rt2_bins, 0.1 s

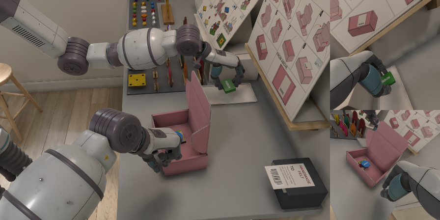R 563 -171 115, 0 0 -100, 89 46 0, 0, tips 21 45 154, 24 72 155, 8 54 93. L 844 225 74, 21 3 -98, -98 -6 -21, 38, tips 21 -27 153, 30 -85 155, 6 -85 154. Base. Camera 554 -675 775, 3 74 -67, 100 -7 -2

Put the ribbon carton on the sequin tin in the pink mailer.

0 128 128 128 128 128 128 254 128 128 128 128 128 128 128 128 128 114 127 132 128 131 124 206 128 128 128 128 128 128 128 128 128 128 128 128
